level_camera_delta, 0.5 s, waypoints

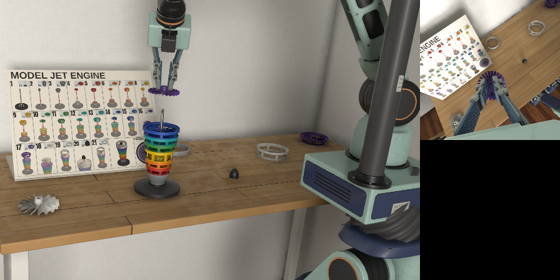R -90 242 1246, -5 86 50, 100 0 10, 16. Base. Camera 1300, 3 30 95, 100 -10 0

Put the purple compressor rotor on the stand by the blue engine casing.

R500544499500500500484 B500500500
